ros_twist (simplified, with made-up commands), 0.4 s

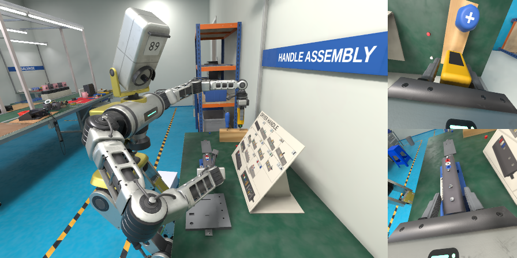R 338 50 44, -22 85 -48, 97 25 0, 56. L 469 525 166, 1 0 -100, -13 99 0, 58. Base. Camera 466 -655 524, -25 90 -35, 97 25 -4

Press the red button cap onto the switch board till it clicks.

right_twist: {linear: {x: 0.000, y: -0.008, z: 0.122}, angular: {x: -0.02, y: 0.02, z: -0.02}}
right_gripper: {position: 0.056}
left_twist: {linear: {x: 0.000, y: 0.001, z: 0.115}, angular: {x: 0.00, y: 0.00, z: 0.00}}
left_gripper: {position: 0.058}
cmd_vel: {linear: {x: 0.000, y: 0.000}, angular: {z: 0.000}}
